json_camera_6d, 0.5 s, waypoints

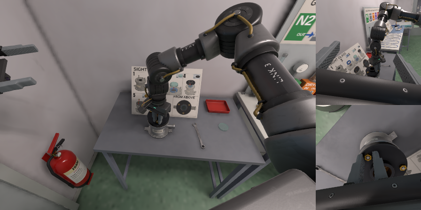R -2 74 643, 0 73 68, -85 -37 39, 18. L -340 -109 350, 94 -26 22, 33 85 -41, 110. Base. Camera 635, 0 -73 -68
{"right": {"position": [-0.002, 0.074, 0.643], "rotation": [-0.534, 0.578, -0.617, -0.845, -0.366, 0.389], "gripper": 0.018}, "left": {"position": [-0.340, -0.109, 0.350], "rotation": [0.084, -0.456, -0.886, 0.328, 0.852, -0.408], "gripper": 0.110}, "base": [0.000, 0.000, 0.000]}

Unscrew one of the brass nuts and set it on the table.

{"right": {"position": [-0.002, 0.065, 0.633], "rotation": [-0.999, -0.034, 0.038, 0.051, -0.684, 0.728], "gripper": 0.018}, "left": {"position": [-0.340, -0.109, 0.350], "rotation": [0.084, -0.456, -0.886, 0.328, 0.852, -0.408], "gripper": 0.110}, "base": [0.000, 0.000, -0.001]}
